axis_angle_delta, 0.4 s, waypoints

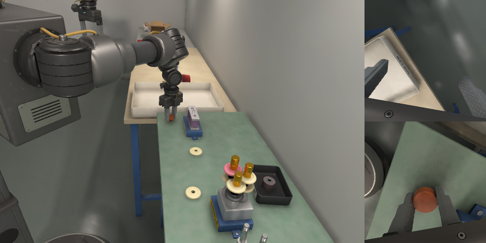R 628 -109 21, 0 0 -100, 99 -16 0, 32. L 550 313 337, 0 0 -100, 0 100 0, 110. Base. Camera -200 -732 619, 71 48 -51, 58 -81 6

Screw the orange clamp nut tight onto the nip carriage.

right position: 0.1 -0.5 2.7; rotation: 0.00 0.01 1.00 3.7; gripper: 0.1
left position: 0.0 0.0 0.0
base: 0.0 0.0 0.0
